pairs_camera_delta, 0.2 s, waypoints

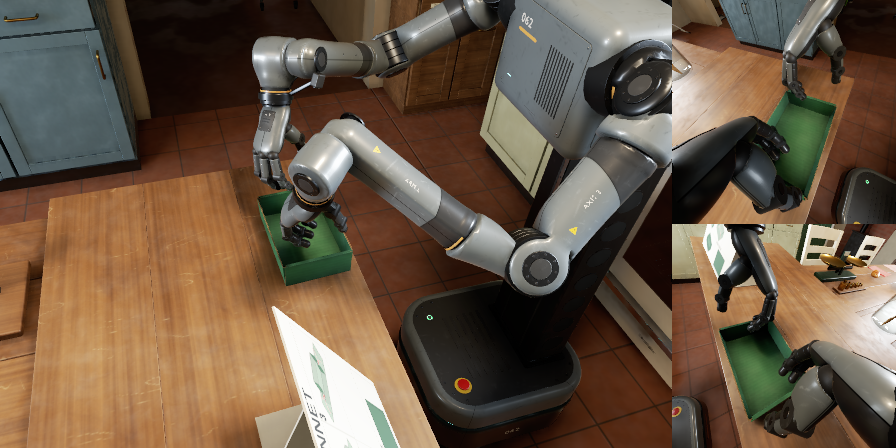R -83 -107 1095, 37 62 69, -54 75 -38, 55, tips 17 11 124, 27 82 125, 6 83 125, -16 82 121. L -20 5 985, 47 49 73, 86 -4 -51, 50, tips 17 -14 123, 27 -80 125, 6 -81 125, -16 -80 121. Base. Camera 799, 3 -72 -70

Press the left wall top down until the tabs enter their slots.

R: position x=+0 y=-10 z=-4 rotation rx=-1.3 ry=-0.6 rz=+1.5 grip=-1 thumb thumb_x=+0 thumb_y=+1 thumb_z=+0 index index_x=+0 index_y=+0 index_z=+0 middle middle_x=+0 middle_y=+0 middle_z=+0 ring ring_x=+0 ring_y=+0 ring_z=+0 | L: position x=-4 y=+11 z=+14 rotation rx=+0.1 ry=+0.9 rz=-0.1 grip=+1 thumb thumb_x=+0 thumb_y=+1 thumb_z=+0 index index_x=+0 index_y=+0 index_z=+0 middle middle_x=+0 middle_y=+0 middle_z=+0 ring ring_x=+0 ring_y=+0 ring_z=+0 | base forward=+0 left=+0 turn_left=+0.0
